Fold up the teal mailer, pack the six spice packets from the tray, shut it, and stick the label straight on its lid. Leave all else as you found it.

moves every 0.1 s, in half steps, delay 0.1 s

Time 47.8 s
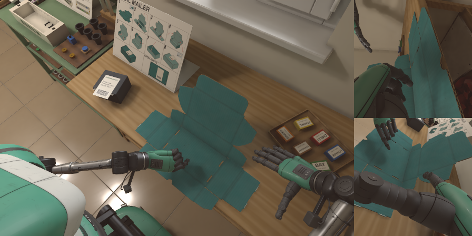C559 R560686298497600504437495577096t622501531i527643597m505653602r482645598l461625583e524667225 L477712328538573557409519536048t515497625i515410626m506456574r490459566l479461560e357701314

L477490484461444483500
L477490484461444483500e510508399
L477490484460444481500e507502437
R500500500 L477490484460444481500e505500465
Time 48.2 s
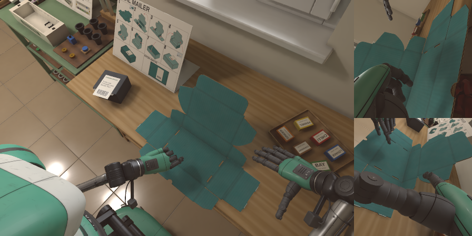C559 R560686298496600504437494577096t622501531i527643597m505653602r482645598l461625583e524667226 L472710325526585546407535489048t515497625i515410626m506456574r490459566l478461560e359705290

L477490484460444481500e508500479
L477488484460446481500e513502489
L481492485467454484500e514502495
L489496493481474493500e510502499
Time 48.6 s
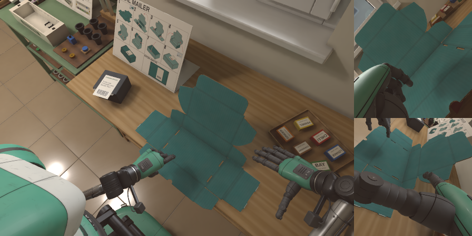C559 R560686298496600504437494577096t622501531i527643597m505653602r482645598l461625583e524667226 L467708321524593530427537443048t515497625i515410626m506456574r490459566l478461560e360705284

hold
hold
hold
hold
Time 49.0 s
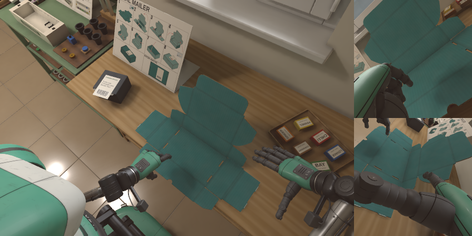C559 R560686298496600504437495577096t622501531i527643597m505653602r482645598l461625583e524667226 L465708320523594525435534432048t515497625i515410626m506456574r490459566l478461560e361705284

hold
hold
R498498498
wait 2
R500500500
Rt498496510i499494507m499488511r502488511l503495506
Rt484486542i495469525m499454523r505469522l511480519
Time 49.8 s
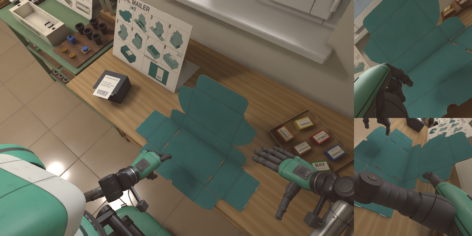C559 R559686298496600504437494577096t622501531i527643597m505653602r482645598l461625583e524667225 L465708320523594525435534432048t515497625i515410626m506456574r490459566l478461560e361706284

Rt461481566i494464526m499459520
Rt432486571m500476509r503481510
Rt409500552m500490502r501488504
Rl501499501
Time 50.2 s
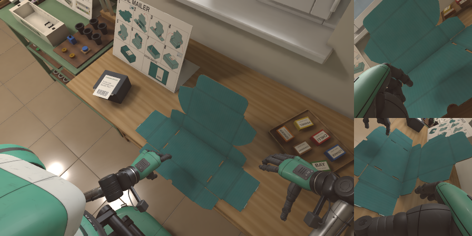C559 R559686298496600504437494577096t585482597i521610623m504612624r487615619l471606601e524667225 L465708320523594525435534432048t515497625i515410626m506456574r490459566l478461560e361706284

Rt462507508l501499501
Rt488503501r500498501l501500500
hold
hold
